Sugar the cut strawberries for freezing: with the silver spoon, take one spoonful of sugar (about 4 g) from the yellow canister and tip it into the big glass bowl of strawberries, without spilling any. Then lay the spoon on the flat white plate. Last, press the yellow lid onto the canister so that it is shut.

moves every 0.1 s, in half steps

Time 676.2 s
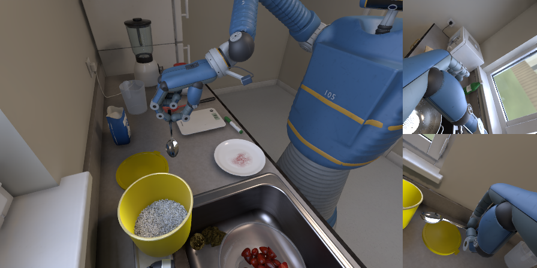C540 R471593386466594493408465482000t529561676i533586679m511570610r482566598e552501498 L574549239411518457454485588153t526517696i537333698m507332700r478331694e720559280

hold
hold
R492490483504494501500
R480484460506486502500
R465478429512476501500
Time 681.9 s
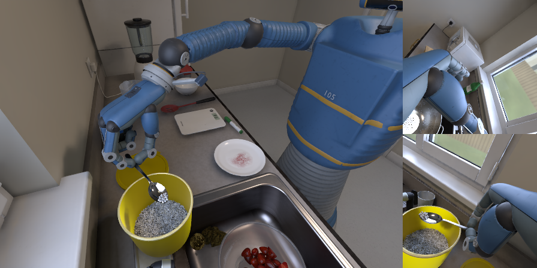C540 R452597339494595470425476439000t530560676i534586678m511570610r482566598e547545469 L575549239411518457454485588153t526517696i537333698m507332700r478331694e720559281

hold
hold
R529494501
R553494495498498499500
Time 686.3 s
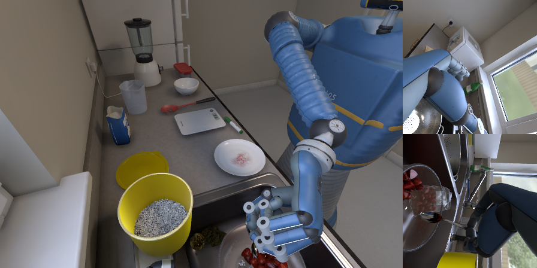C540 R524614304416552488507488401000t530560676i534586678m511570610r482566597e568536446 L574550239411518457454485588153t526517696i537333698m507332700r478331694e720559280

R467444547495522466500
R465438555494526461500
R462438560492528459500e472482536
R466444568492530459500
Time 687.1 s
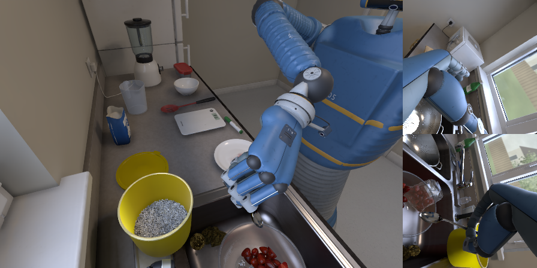C540 R516602323441581501474482405000t530560676i534586678m511570610r482566597e557525462 L574549239411518457455485588153t526517696i537333698m507332700r478331694e720559280

R504516619486538467500e453502570
R510528627486538467500e452506574
R512532629486538467500e455504577
R513532632488540468500e456510580
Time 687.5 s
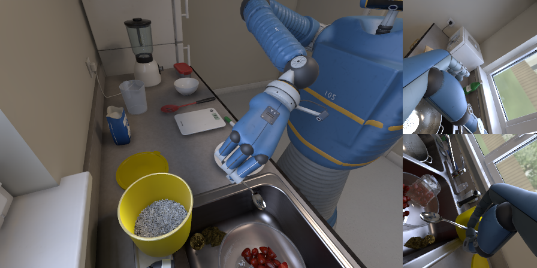C540 R518605341456590502454479414000t530560676i534586678m511570610r482566597e549524477 L574549240411518457455485588153t526517696i537333698m507332700r478331694e720559280

R513534634488540466500e458514580
R513534634488540466500e460518583
R513534634488540466500e461520587
R513534634488538466500e464522590
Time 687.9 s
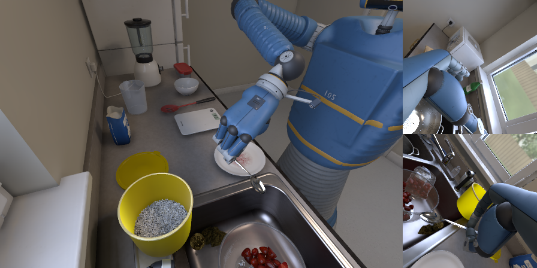C540 R521611361471596500435481427000t530560676i534586678m511570610r482566597e542525493 L574549240411518457455485588153t526517696i537333698m507332700r478331694e720559280

R515534634488538466500e466526592
R514536636490538466500e468530597
R514538636490538466500e472534600
R513538634488538466500e477534604
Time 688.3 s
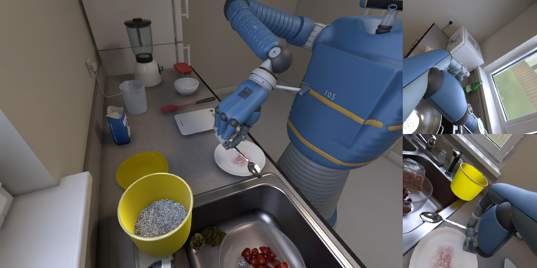C540 R524616380487599495419487443000t530560676i534586678m511570610r482566597e536529510 L574549240411518457455485588153t526517696i537333698m507332700r478331694e720559280

R514536630488536468500e481536605
R512530613491532471500e486532592
R511524592494526476500
R509516560
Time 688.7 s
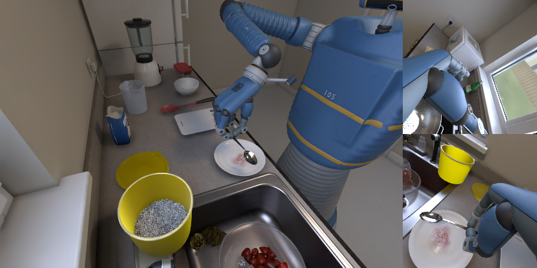C540 R527621398501599488409496458000t530560676i534586678m511570610r482566597e534534527 L574549240411518457455485588153t526517696i537333698m507332700r478331694e720559281

hold
hold
R502500507502502499500
hold
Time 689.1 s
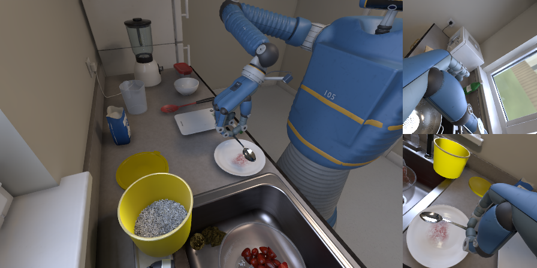C540 R527623401504599488408499462000t530560676i534586678m511570610r482566597e534535530 L574550239411518457455485588153t526517696i537333698m507332700r478331694e720559280

hold
hold
R499514504499500498500
R499532504495500497500
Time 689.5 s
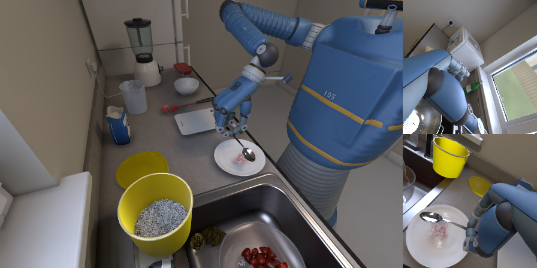C540 R527623402504599488407500462000t530560676i534586678m511570610r482566597e534535530 L574549240411518457455485588153t526517696i537333698m507332700r478331694e720559280

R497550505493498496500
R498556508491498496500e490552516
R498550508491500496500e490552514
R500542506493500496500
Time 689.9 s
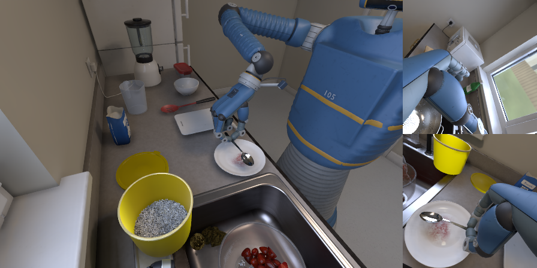C540 R527631402507599485408501461000t530560676i534586678m511570610r482566597e533541533 L574549240411518457455485588153t526517696i537333698m507332700r478331694e720559280

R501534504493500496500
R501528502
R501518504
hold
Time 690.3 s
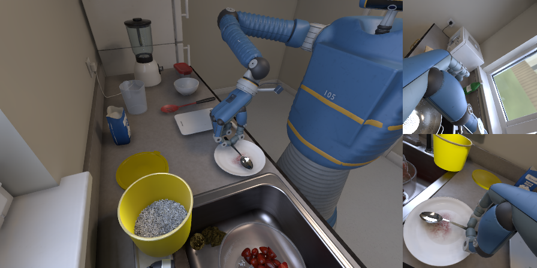C540 R527636402508598483408501461000t530560676i534586678m511570610r482566597e532545534 L574549239411518457455485588153t526517696i537333698m507332700r478331694e720559280

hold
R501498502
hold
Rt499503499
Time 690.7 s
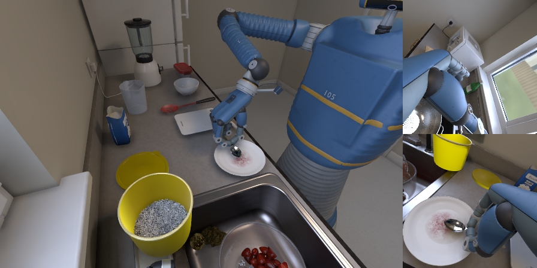C540 R527636402508598482408501461000t531561675i534584678m511570610r482566597e532545534 L574549239411518457455485588153t526517696i537333698m507332700r478331694e720559280

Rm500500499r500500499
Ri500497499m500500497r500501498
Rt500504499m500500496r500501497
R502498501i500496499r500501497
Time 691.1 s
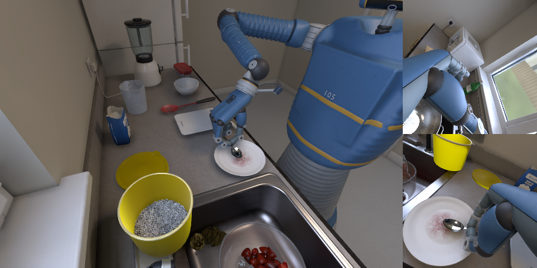C540 R527636402508598482408501461000t530562675i534584678m511570607r482567596e532545534 L574549239411518457454485588153t526517696i537333698m507332700r478331694e720559280

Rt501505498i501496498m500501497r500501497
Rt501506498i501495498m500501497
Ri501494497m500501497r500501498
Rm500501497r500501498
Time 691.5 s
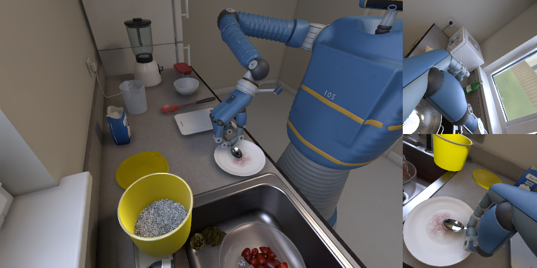C540 R527636402508598482408501461000t530562676i534584678m511572604r482568593e532545534 L574549239411518457454485588153t526517696i537333698m507332700r478331694e720559280

hold
hold
Rt500503499i500497499
Rt500501500i500499500m500500501r500500501
Rt500498500i500502500
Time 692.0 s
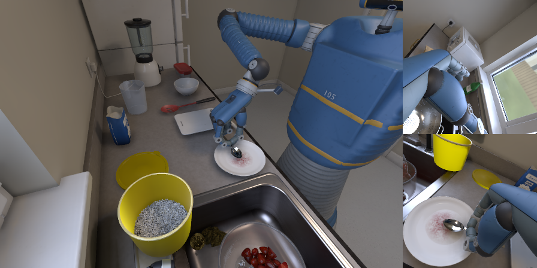C540 R527636402508598482408501461000t530562676i534584678m511572602r482569591e532545534 L574549239411518457454485588153t526517696i537333698m507332700r478331694e720559280

Rt500497500i500503500
Rt500495500i499507500m500499502r500499502
Rt500487501i498513500m500498507r500497507
Rt500488501i498514500m500501507r500498508
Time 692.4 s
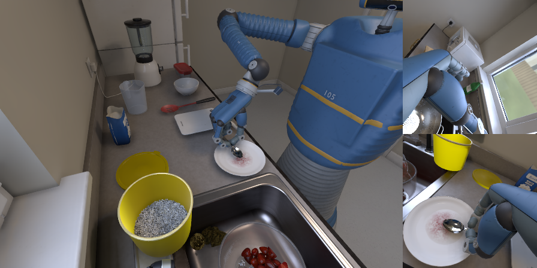C540 R527637402509598482408501461000t530556676i533591678m511571605r482567594e532545534 L574549239411518457454485588153t526517696i537333698m507332700r478331694e720559280

Rt500493500m500499510r500499509
Rm499500509r500499507
Rm499499508r500499506
Rm500500504r500499503
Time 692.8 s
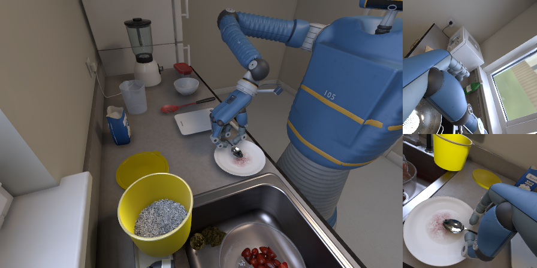C540 R527637402508598482408501461011t529549676i532601678m511570617r482565605e532545534 L574549239411518457454485588153t526517696i537333698m507332700r478331694e720559280

Rm500500503
R501488502r500500501
R501470502m500500501
R499450502t500492500i499508500
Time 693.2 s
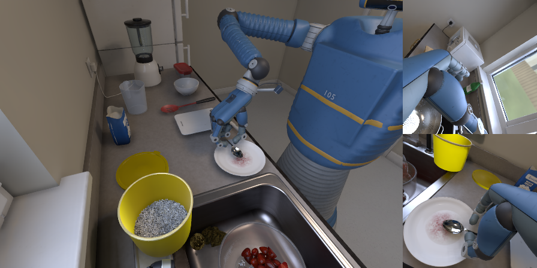C540 R527635402508598482408501461011t529549676i532601678m511570619r482565607e532545534 L574549239411518457454485588153t526517696i537333698m507332700r478331694e720559280

R496436501501500502500t500489501i499511500
R486422496509498506500e507452479
R474412489516494510500t500495500e511440457
R462398480525492515500e515426436
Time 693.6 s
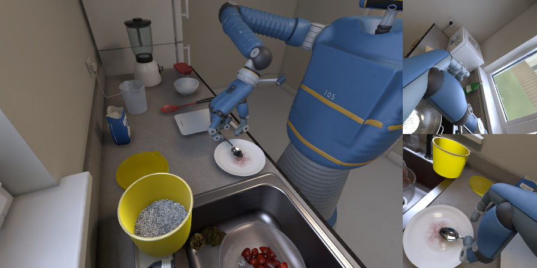C540 R524624401506599486408500460028t529538677i531612678m511570619r482565607e533538533 L575549240411518457454485588153t526517696i537333698m507332700r478331694e720559280

R453390475530490518500e521416421
R455392476532490519500e524420417
R461406482527492517500e523434427
R472432489519494513500
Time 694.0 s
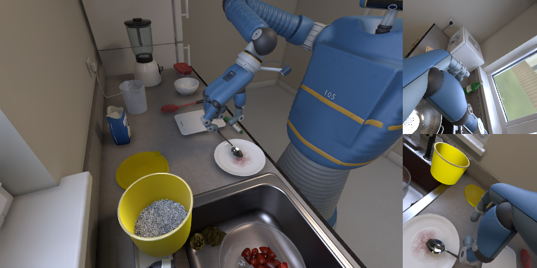C540 R517609398498600503411499455028t529538676i531612678m511570619r482565607e537525523 L574550239412518457454485588153t526517696i537333698m507332700r478331694e720559280

R485458496
R494480500
hold
hold
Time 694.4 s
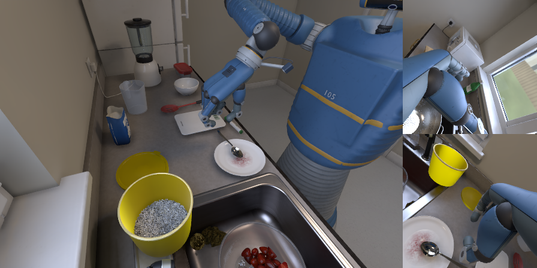C540 R515605398495600506411498454028t529538676i531612678m511570619r482565607e538522520 L574549240411518457454485588153t526517696i537333698m507332700r478331694e720559280

hold
R503514519t500504500i500496500
R504530538t500510500i500495500
R505556567498502499500i500495500e488532546
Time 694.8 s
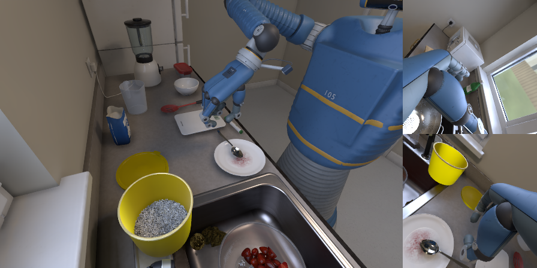C540 R515608400494600506411498454020t529544676i531608678m511570619r482565607e538522521 L574550239411518457455485588153t526517696i537333698m507332700r478331694e720559280

R506574588499504498500i501495500e485542566
R507586601t500499500i500499500e485550575
R508590603499504496500t500499499i500498499m500500499r500500499e486554577
R508590595i500497500m500500501r500499500e489554565
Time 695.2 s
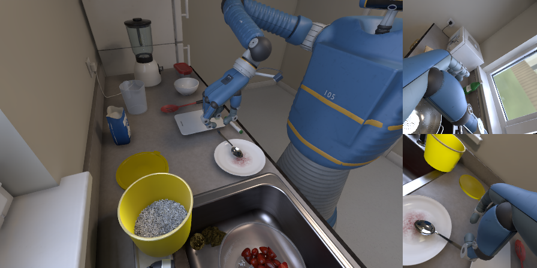C540 R516621415495600504410498456016t529546676i531605678m511570619r482565606e536528533 L574549240411518457455485588153t526517696i537333698m507332700r478331694e720559281

R508586581501504496500t500500499i500498499m500499500r500500499
R506582557t500503499i500496499m500500496r500500496
R504576534t500501500i500499500m499500500r500501500
R502564517t500503500i500497500m500500498r500500499
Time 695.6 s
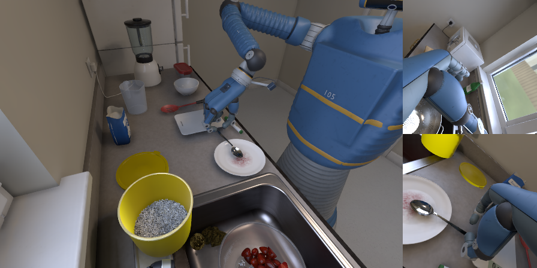C540 R517634423496600504410499457013t530548675i531602678m510570618r482565605e535535541 L575549239411518457455485588153t526517696i537333698m507332700r478331694e720559281

R502548507501500498500t500499501i500500501m500500503r500500503e490534489
R501528504t500502500i500497500m500500499r500500499
Rt500499501i500501501m500500502r500500502
Ri500501500
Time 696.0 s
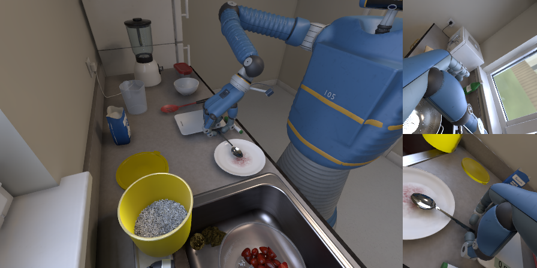C540 R517639423497600505410499457012t530548676i532601678m511570618r482565606e534539541 L574549239411518457455485588153t526517696i537333698m507332700r478331694e720559280

hold
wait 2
R501500502
R501502502t500505500i500496500
Ri500495500
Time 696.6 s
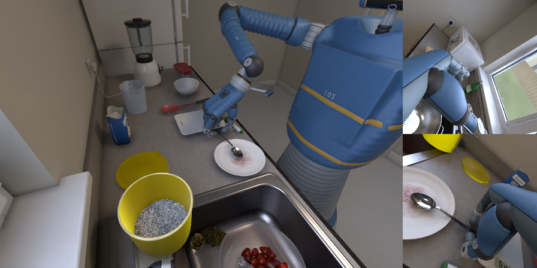C540 R517639423497600505410499457010t530550676i532601678m511570619r482565607e534539541 L574549239411518457454485588153t526517696i537333698m507332700r478331694e720559280

hold
Rt500503500i501495500
Ri501495500
Ri501495500
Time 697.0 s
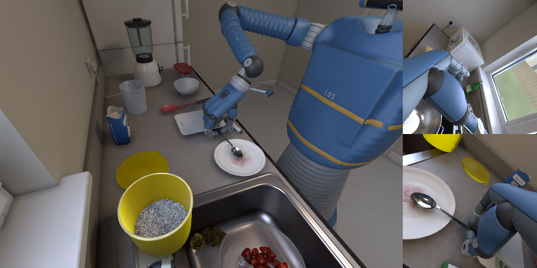C540 R517639423497600504410499457003t530554676i533595678m511570619r482565607e534539541 L574549239411518457454485588153t526517696i537333698m507332700r478331694e720559280

Rt500503500i500495500
Rt500504500i500495500
Ri500495500
Rt500504499i501495500
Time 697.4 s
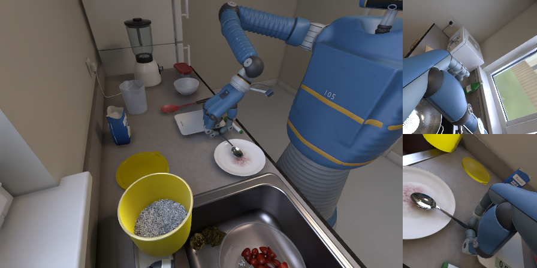C540 R517639423497600504410499457000t530557677i533590679m511570619r482565607e534539541 L574549239411518457454485588153t526517696i537333698m507332700r478331694e720559280

Rt500500499i500499499r500500499
Rt500502498i500498498m500500496r500500495
Rt500503499i500497498m500499495
Rm500499495r500500495
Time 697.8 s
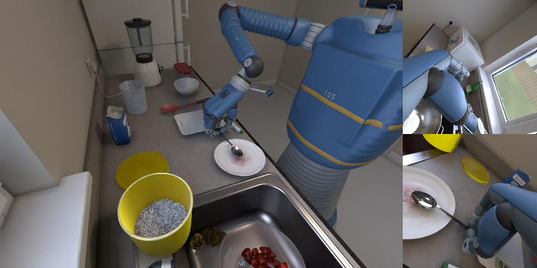C540 R517639423497600504410499457000t530559675i533587678m511569615r482565602e534539541 L574549239411518457454485588153t526517696i537333698m507332700r478331694e720559280

R502498501m500500495r500500495
R506496493m500500495
R513494483t500503499m500500495r500501496
R517492475i500497499m500500495r500501496
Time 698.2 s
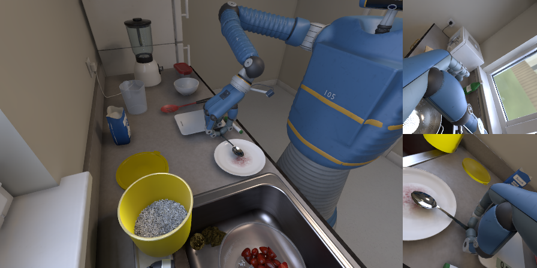C540 R518639422497600504410499457000t529559676i533587678m511569609r482566597e534539540 L574549240411518457454485588153t526517696i537333698m507332700r478331694e720559280

R518490470m500500495r500501496
R518490470
R518490470t501503499m500502497r500502498
R516490469
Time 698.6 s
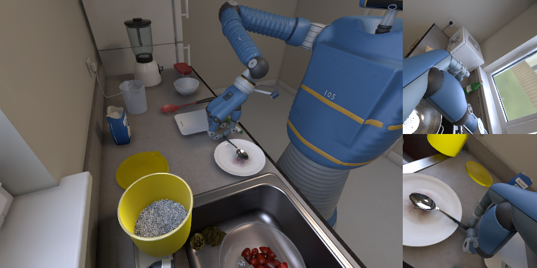C540 R520638417497600504410499457000t529559676i533587678m511570604r482567593e533538534 L574549239411518457454485588153t526517696i537333698m507332700r478331694e720559280

R516490471e497506456
R512492478e498504467
R509496490e498510477
hold
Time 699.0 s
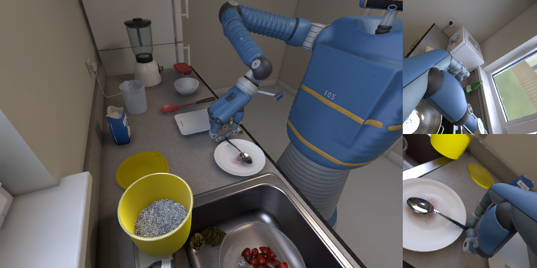C540 R522637413497600505410500457000t529559676i533587678m511571604r482568593e533537530 L574550239411518457454485588153t526517696i537333698m507332700r478331694e720559280

hold
hold
hold
Rt500502499i500499499
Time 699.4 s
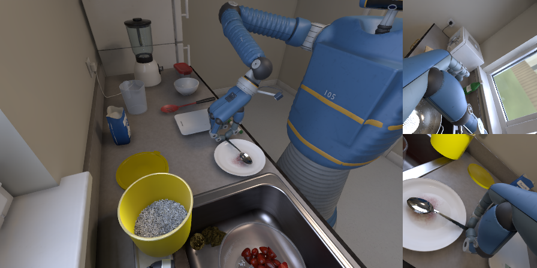C540 R522637413497600505410499457000t529559676i533587678m511571604r482568593e533538530 L574549240411518457454485588153t526517696i537333698m507332700r478331694e720559280

Rt500501500i500499500
Rt500499500i500501500
Rt500497500i500502500
R501498502t500496500i499504500
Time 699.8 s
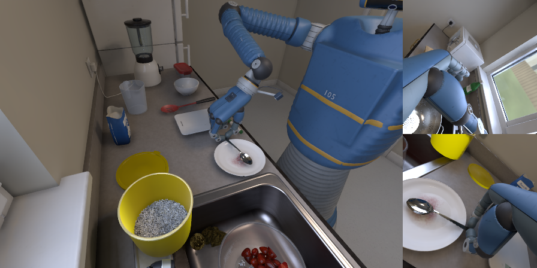C540 R522637413497600505410499457000t529558675i533588678m511571604r482568593e533538530 L574549239411518457454485588153t526517696i537333698m507332700r478331694e720559280

Rt500495500i499505500
Rt500489500i498514500m500500503r500498506
Rt500486502i498514500m500496507r500497509
Ri498513501m500498512r500497510
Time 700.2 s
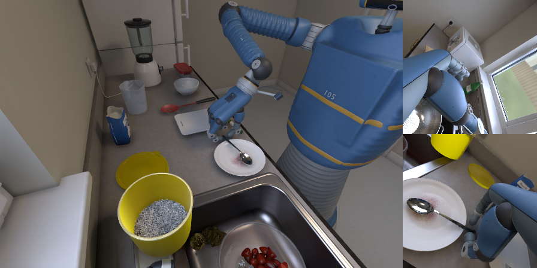C540 R522637413497600505410499457015t529545677i531602678m511569609r482565600e533538530 L574549239411518457454485588153t526517696i537333698m507332700r478331694e720559280

Ri499507501m500500511r500499507
R501494502m500502508r500500505
R500478506t501500499
R497458510t501495500i499507503
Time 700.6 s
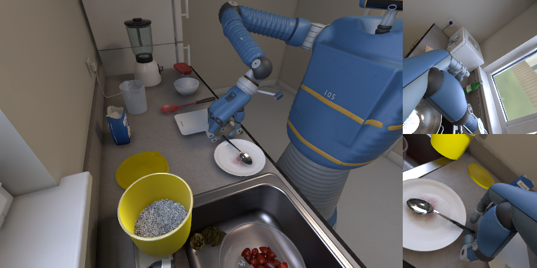C540 R522636413497600504410499457022t529542677i531607679m511570619r482565606e533538530 L574549239411518457455485588153t526517696i537333698m507332700r478331694e720559280

R492436508501498502500t499492509i498507509
R485424500505496505500t497490511i498506508e511460490
R472410480514492510500i498504507e513446464
R461398461521488516500i499504503e517440434
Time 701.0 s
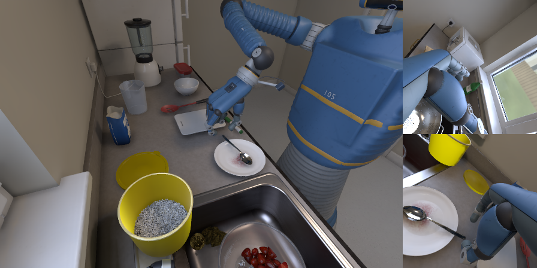C540 R519625413494600507411498455036t527531688i528616689m511570619r482565606e535532531 L575549240411518457454485588153t526517696i537333698m507332700r478331694e720559280

R450386446526484519500t499498501e523432413
R447382441527482522500t498500500e526432408
R454394447524484521500t500502498e526442416
R463414459518486517500t502501499e522458431
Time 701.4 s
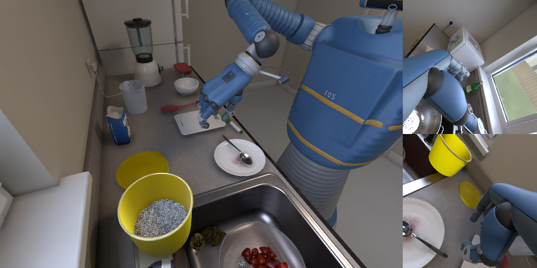C540 R510608405484596521415497447036t526532687i528618689m511570619r482565606e538521519 L574550239412518457454485588153t526517696i537333698m507332700r478331694e720559280

R477444476t502500500
hold
R494488498501498504500
hold
